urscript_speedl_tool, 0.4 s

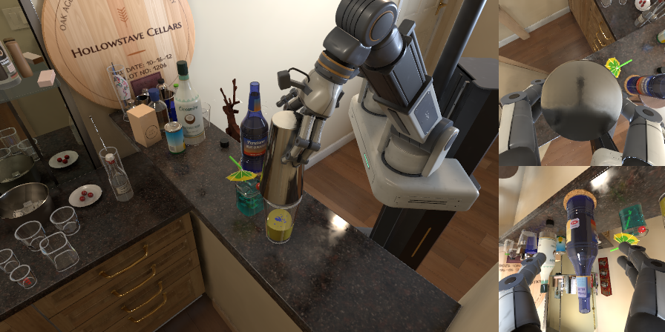R 102 450 730, -76 64 -12, 16 0 -99, 108, tips 0 -63 146, 12 62 147, -12 62 147. L 70 352 462, -41 91 -7, -16 0 99, 67, tips 0 42 145, 12 -41 147, -12 -43 147. Camera 634, 0 66 75, 100 0 0

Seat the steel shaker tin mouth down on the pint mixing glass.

speedl(in_tool([0.000, 0.000, 0.000, 0.00, 0.00, 0.00]), a=5) # right
rq_move(36) # right
set_thumb([0.000, 0.000, 0.000]) # right
set_index([0.000, 0.000, 0.000]) # right
set_middle([0.000, 0.000, 0.000]) # right
speedl(in_tool([-0.009, -0.003, 0.011, 0.00, -0.02, -0.09]), a=5) # left
rq_move(149) # left
set_thumb([0.000, 0.000, 0.000]) # left
set_index([0.000, 0.000, 0.000]) # left
set_middle([0.000, 0.000, 0.000]) # left
